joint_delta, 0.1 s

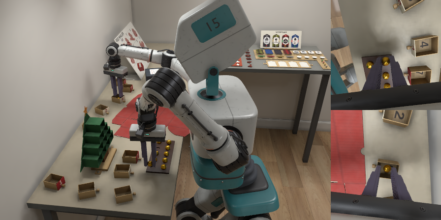R joints 97 66 -87 57 87 -99 -68, 484 -581 848, 0 0 -100, 86 -51 0, 27. L joints 145 6 -126 120 -42 50 -20, 304 24 850, 0 -1 -100, 99 -13 0, 21. Torso joints 218. Base. Camera 255 989 1649, -2 -86 -50, -100 4 -3

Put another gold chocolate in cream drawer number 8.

R512527511579512471514500 L509568462502492536490498 T499 B500500500
